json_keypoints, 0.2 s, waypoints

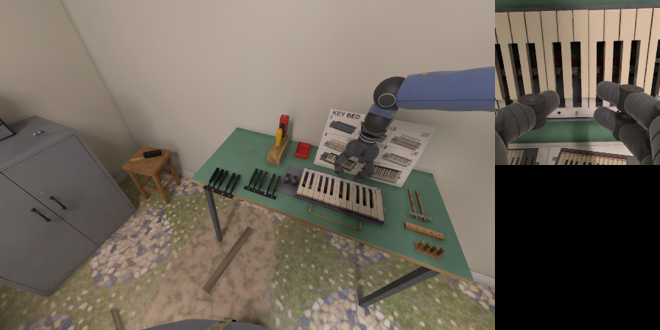R 753 -316 127, 0 0 -100, 31 95 0, 38, tips 0 -31 177, 15 29 178, -15 29 178. Base. Camera 131 3 704, 71 14 -69, 19 -98 -1
{"arm": {"points": [752.6, -316.3, 247.0, 744.0, -343.5, 127.0, 761.9, -288.8, 127.0], "thumb": [0.0, -30.8, 176.8], "index": [15.2, 29.2, 178.0], "middle": [-15.2, 29.3, 177.6]}, "base": [0.0, 0.0, 0.000]}

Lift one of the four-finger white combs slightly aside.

{"arm": {"points": [744.2, -352.9, 238.7, 736.7, -380.6, 118.6, 752.3, -324.6, 118.8], "thumb": [0.0, -30.7, 176.1], "index": [15.2, 29.6, 178.0], "middle": [-15.2, 29.7, 177.7]}}
